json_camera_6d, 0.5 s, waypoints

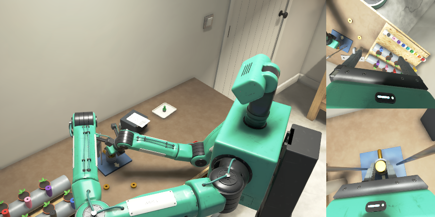R -265 219 1774, -44 37 82, 74 -37 56, 32. L -283 211 1323, -7 79 61, -41 54 -74, 110. Base. Camera 1346, 7 -79 -61
{"right": {"position": [-0.265, 0.219, 1.774], "rotation": [-0.512, -0.852, 0.108, 0.739, -0.373, 0.561], "gripper": 0.032}, "left": {"position": [-0.283, 0.211, 1.323], "rotation": [0.910, 0.301, -0.286, -0.410, 0.537, -0.737], "gripper": 0.110}, "base": [0.000, 0.000, 0.000]}

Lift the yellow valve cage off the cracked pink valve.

{"right": {"position": [-0.243, 0.202, 1.738], "rotation": [-0.512, -0.852, 0.108, 0.739, -0.372, 0.562], "gripper": 0.028}, "left": {"position": [-0.283, 0.211, 1.323], "rotation": [0.910, 0.302, -0.286, -0.410, 0.536, -0.738], "gripper": 0.110}, "base": [0.000, 0.000, 0.000]}
